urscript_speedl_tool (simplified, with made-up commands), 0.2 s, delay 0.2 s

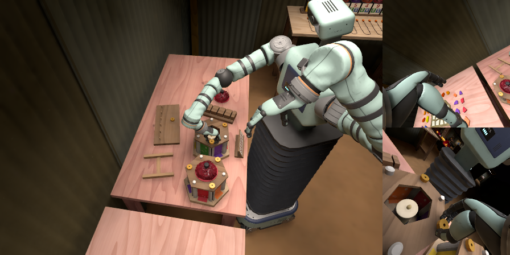R 70 959 739, 1 100 -1, 100 -1 -2, 19, tips 13 23 104, 20 54 105, 5 56 105. L 174 458 393, 0 100 0, 97 0 24, 81, tips 13 10 103, 18 -89 104, 3 -90 105. Base. Camera 1987, -3 76 66, 100 3 0

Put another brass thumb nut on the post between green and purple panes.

right: speedl(in_tool([-0.002, 0.000, 0.002, 0.00, 0.00, 0.00]), a=5)
right: rq_move(242)
right: set_thumb([0.000, 0.000, 0.000])
right: set_index([0.000, 0.000, 0.000])
right: set_middle([0.000, 0.000, 0.000])
left: speedl(in_tool([0.000, 0.000, 0.000, 0.00, 0.00, 0.00]), a=5)
left: rq_move(0)
left: set_thumb([0.000, 0.000, 0.000])
left: set_index([0.000, 0.000, 0.000])
left: set_middle([0.000, 0.000, 0.000])
set_base([0.000, 0.000, 0.00])
